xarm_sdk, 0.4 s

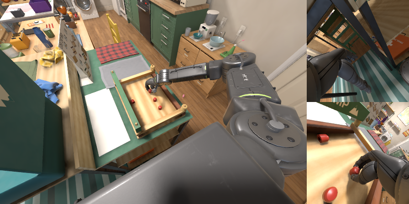R 549 -239 869, 3 1 -100, 94 33 3, 16, tips 13 23 104, 20 52 106, 5 50 105, -8 35 47, -18 35 43. L 141 320 720, 0 0 -100, -100 0 0, 81, tips 13 10 103, 18 -89 104, 3 -90 105, -11 -90 102, -24 -88 86. Base. Camera 115 -33 1434, 50 -26 -83, -47 -88 0
right.set_servo_cartesian([549.0, -239.0, 868.8, 178.1, 0.1, 109.5])
right.set_gripper_position(164)
right.move_thumb(13.0, 22.9, 104.2)
right.move_index(19.7, 52.0, 105.6)
right.move_middle(5.4, 50.1, 105.1)
right.move_ring(-8.2, 35.5, 47.2)
right.move_little(-18.4, 35.3, 42.8)
left.set_servo_cartesian([140.8, 319.7, 719.7, 179.9, 0.1, -90.0])
left.set_gripper_position(850)
left.move_thumb(12.7, 10.3, 103.3)
left.move_index(17.7, -89.0, 104.3)
left.move_middle(3.3, -89.5, 105.3)
left.move_ring(-10.6, -90.1, 102.1)
left.move_little(-23.7, -87.9, 85.7)
base.move(0.0, 0.0, 0.0)

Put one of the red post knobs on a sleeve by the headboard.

right.set_servo_cartesian([549.3, -239.1, 895.6, 178.1, 0.1, 109.5])
right.set_gripper_position(11)
right.move_thumb(13.9, 36.9, 101.2)
right.move_index(18.7, 42.0, 102.6)
right.move_middle(5.5, 46.1, 104.1)
right.move_ring(-8.3, 34.8, 47.7)
right.move_little(-17.9, 34.6, 43.3)
left.set_servo_cartesian([140.8, 319.7, 719.7, 179.9, 0.0, -90.0])
